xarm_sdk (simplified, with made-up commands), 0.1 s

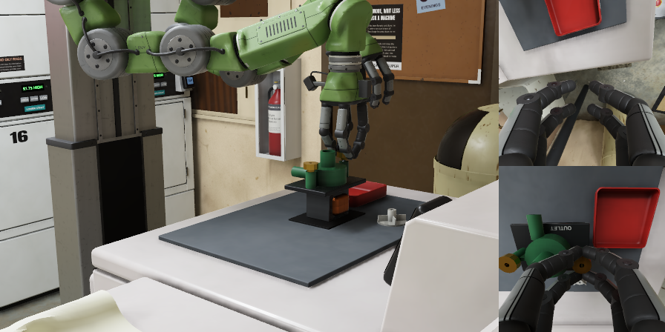R 573 46 127, 0 0 -100, -3 100 0, 0, tips 19 -5 146, 18 7 146, -18 7 146, -18 -6 146. L 488 283 189, 30 6 -95, -93 27 -27, 16, tips 18 16 147, 18 -16 147, -18 -16 147, -18 16 147. Base. Camera 1282 -985 378, -66 72 -22, 74 68 -2
right.set_servo_cartesian([572.5, 45.8, 126.8, 179.9, -0.3, -178.4])
right.set_gripper_position(0)
right.move_thumb(18.7, -5.2, 145.9)
right.move_index(18.4, 7.1, 146.2)
right.move_middle(-18.4, 6.6, 146.0)
right.move_ring(-18.4, -6.4, 146.0)
left.set_servo_cartesian([488.0, 282.7, 188.8, -164.1, 7.7, -103.8])
left.set_gripper_position(108)
left.move_thumb(18.4, 16.2, 146.6)
left.move_index(18.4, -15.8, 146.6)
left.move_middle(-18.4, -15.8, 146.6)
left.move_ring(-18.4, 15.8, 146.6)
base.move(0.0, 0.0, 0.0)

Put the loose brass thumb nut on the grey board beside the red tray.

right.set_servo_cartesian([571.5, 46.2, 127.0, 179.9, -0.3, -152.9])
right.set_gripper_position(4)
right.move_thumb(18.4, -1.6, 144.2)
right.move_index(18.4, 0.0, 143.4)
right.move_middle(-18.4, 1.1, 143.5)
right.move_ring(-18.4, 0.3, 143.2)
left.set_servo_cartesian([487.4, 282.8, 189.0, -164.1, 7.7, -103.9])
left.set_gripper_position(109)
left.move_thumb(18.4, 16.6, 146.7)
left.move_index(18.4, -15.7, 146.8)
left.move_middle(-18.4, -15.7, 146.8)
left.move_ring(-18.4, 15.7, 146.8)
